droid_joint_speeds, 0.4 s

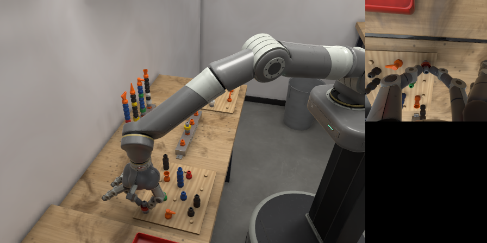R joints -15 68 -7 56 -11 64 15, 778 140 50, 4 -2 -100, 92 -39 4, 16, tips 0 -21 176, 30 124 157, 0 18 178, -30 123 158. Torso joints 804. Base. Camera 708 776 840, -8 -80 -60, -99 12 -2

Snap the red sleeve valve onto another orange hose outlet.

[0.02, -0.21, -0.01, 0.17, -0.02, 0.05, -0.05, 1.00, 0.000, 0.008, -0.002, 0.000, -0.024, 0.018, 0.000, -0.010, -0.003, 0.000, -0.016, 0.011, 0.000, 0.000, 0.000, 0.000]
